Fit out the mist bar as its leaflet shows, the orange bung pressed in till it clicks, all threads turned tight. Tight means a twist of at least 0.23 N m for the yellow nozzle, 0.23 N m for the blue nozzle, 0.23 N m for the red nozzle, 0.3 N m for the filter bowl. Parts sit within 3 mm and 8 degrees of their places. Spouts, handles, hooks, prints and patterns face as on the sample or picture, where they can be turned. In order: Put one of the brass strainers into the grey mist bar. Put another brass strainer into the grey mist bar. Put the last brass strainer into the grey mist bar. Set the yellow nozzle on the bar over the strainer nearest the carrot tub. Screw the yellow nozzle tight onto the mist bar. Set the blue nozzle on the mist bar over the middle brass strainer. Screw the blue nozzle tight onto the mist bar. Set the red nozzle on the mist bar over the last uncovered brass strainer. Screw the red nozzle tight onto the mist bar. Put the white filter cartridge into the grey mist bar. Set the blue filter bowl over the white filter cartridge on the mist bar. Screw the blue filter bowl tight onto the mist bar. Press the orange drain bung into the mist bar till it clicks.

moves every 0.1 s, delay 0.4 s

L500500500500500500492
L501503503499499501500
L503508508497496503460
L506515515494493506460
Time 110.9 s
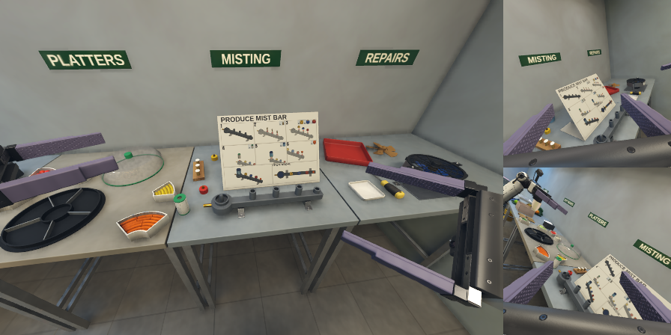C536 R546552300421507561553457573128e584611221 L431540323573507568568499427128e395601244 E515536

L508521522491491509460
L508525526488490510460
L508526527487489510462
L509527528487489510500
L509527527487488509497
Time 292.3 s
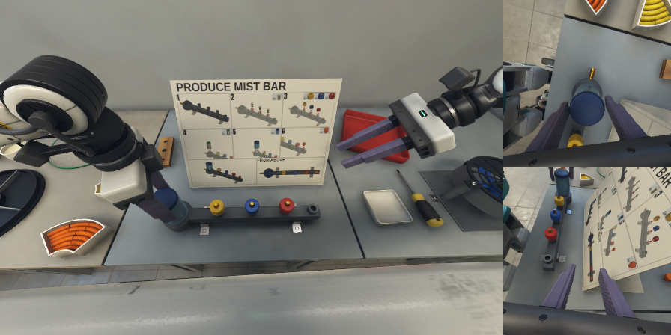C554 R559582318431573506509500600045e637537246 L452591291500600500461500592069e380537273 E497554

L500500500500444500500
L500500500500444500500e498497499
L500500500500444500500
L501500500500445500500
L501500500500445500500
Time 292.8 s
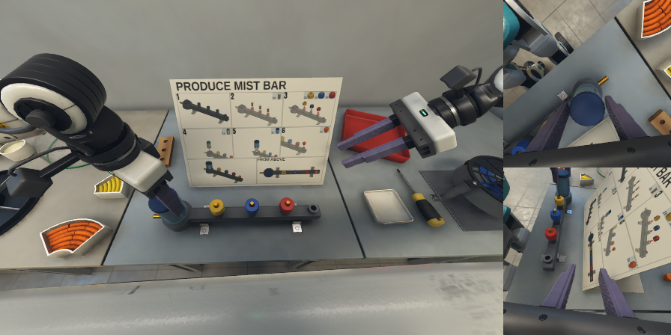C554 R559581318432573506509500600045e637537246 L452590291500600500408500540069e380536273 E497554

L500500500500444500500
L499500500500444499500e498496497
L500500500500445499500
L500500500500445500500
L500500500500445500500
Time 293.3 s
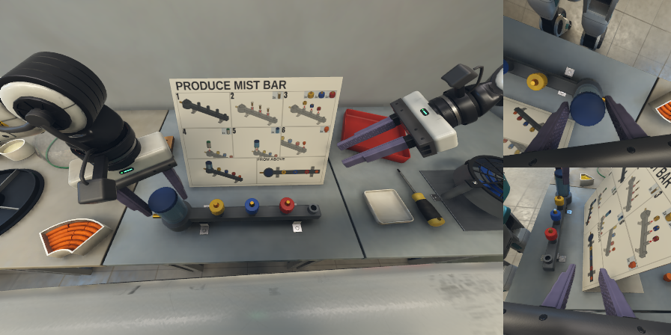C554 R559581318432573506509500600045e637537246 L452590291500600500419500441069e381535273 E497554

L500500500500445500500
L500500500500444500500e500497500
L500500500500444500500
L500500500500445500500
L500500500500445500500e499495500
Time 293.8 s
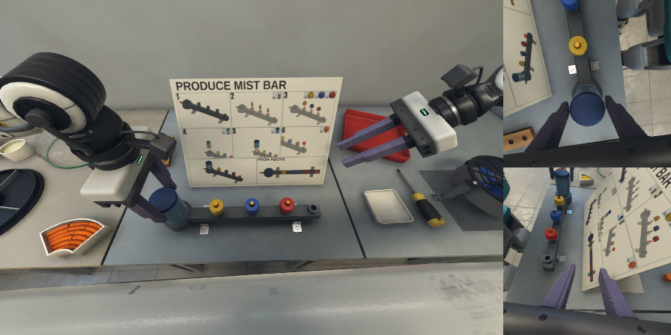C554 R559581318431573506509500600045e637537246 L452590291500600500510500400069e380534272 E497554

L500500500500444500500
L500500500500444500500
L500500500500445500500
L500500500500445500500
L500500500500444500500
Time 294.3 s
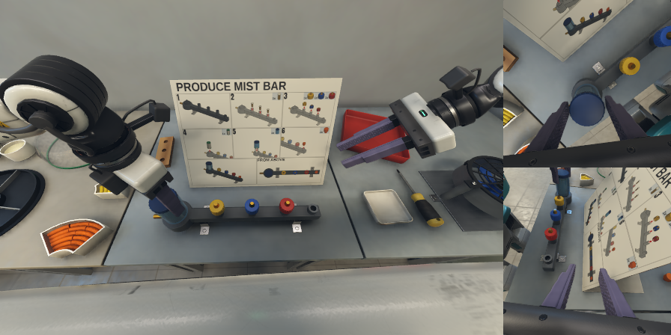C554 R559582318431573506509500600045e637537246 L452591291500600500595500468069e380532272 E497554

L500500500500444500500e500495499
L500500500500445500500
L500499500500445500500
L500500500500449500500
L500500500500468500500
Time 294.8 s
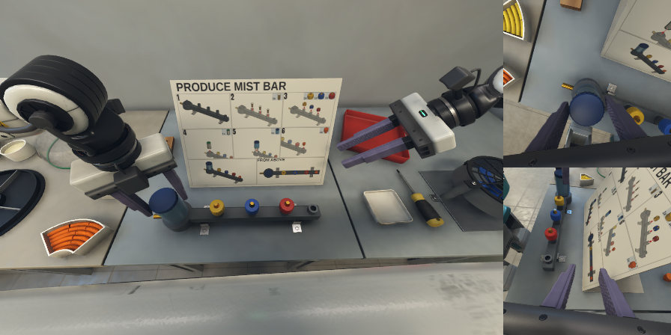C554 R559582318431573506509500600045e637537246 L452591291500600500575500566069e380532272 E497554

L500500500500488500500
hold
hold
L500500500500500500487
hold
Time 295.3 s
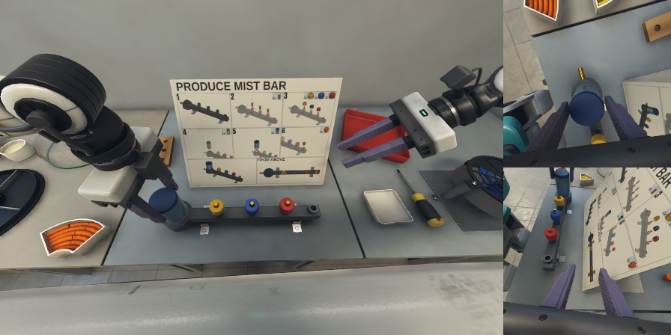C554 R559581318432573506509500600045e637537246 L452591291500600500507500600069e380531272 E497554

hold
hold
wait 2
L500500500500504500500
L500500500500523500496
L500500500500544500500
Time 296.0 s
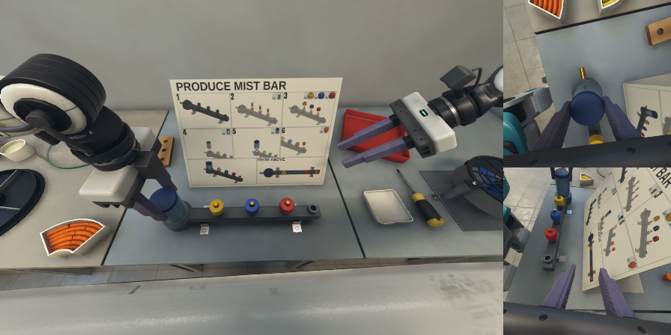C554 R559581318431573506509500600045e637537246 L452591291500600500504500600059e380531272 E497554

L500500500500554500500e502499501
L500500500500556500500
L500500500500556500500
L500500501500555500500
L500500501500555500500
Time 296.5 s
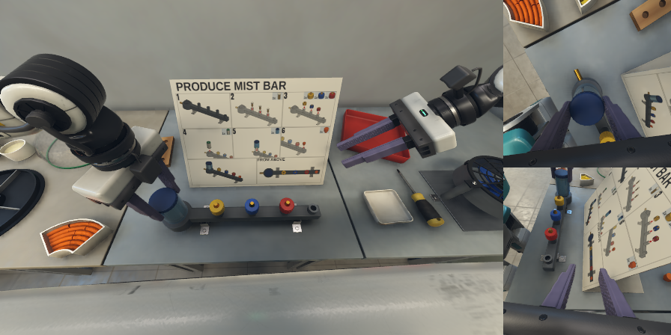C554 R559581318431573506509500600045e637537246 L452591291500600500546500589059e380531272 E497554

L500500501500556500500
L500500501501556500500e500499500
L500500501501555500500
L501500501500555500500
L501500501500556500500
